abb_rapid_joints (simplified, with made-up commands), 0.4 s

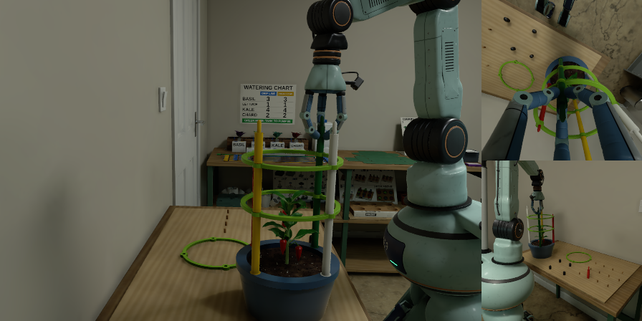R joints -30 -9 114 -3 66 -54, 300 170 1149, 2 3 -100, 8 100 3, 10, tips 0 -12 145, 11 7 145, -12 7 145. Torso joints 272. Base. Camera 458 1079 1257, 2 -98 -19, -100 -3 2
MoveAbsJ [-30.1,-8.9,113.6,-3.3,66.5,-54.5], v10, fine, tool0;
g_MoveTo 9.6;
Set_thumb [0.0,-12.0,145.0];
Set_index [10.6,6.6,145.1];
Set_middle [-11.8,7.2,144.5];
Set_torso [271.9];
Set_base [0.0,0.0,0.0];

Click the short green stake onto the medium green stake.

MoveAbsJ [-30.2,-9.1,113.0,-3.3,67.7,-54.4], v10, fine, tool0;
g_MoveTo 7.0;
Set_thumb [0.0,7.0,134.0];
Set_index [-13.4,-7.4,128.1];
Set_middle [11.2,-6.8,128.5];
Set_base [0.0,-0.1,0.0];
